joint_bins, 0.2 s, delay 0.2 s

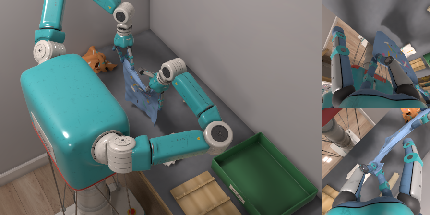R joints 80 40 -53 117 -78 76 -88, 325 -3 300, -15 49 -86, 99 5 -15, 0, tips 0 -4 124, 76 0 122, 0 5 128, -85 0 118. L joints 137 70 -125 125 -46 62 54, 327 212 300, -14 -12 -98, 99 -1 -14, 0, tips 0 7 125, 85 0 117, 0 -5 127, -75 0 122. Torso joints 437. Base. Camera -270 -937 1484, 37 53 -76, 83 -55 2

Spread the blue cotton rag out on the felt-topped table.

127 128 127 129 127 127 129 0 128 128 128 128 128 128 128 128 128 128 128 128 128 128 128 129 128 127 129 1 128 128 128 128 128 128 128 128 128 128 128 128 128 128 128 128
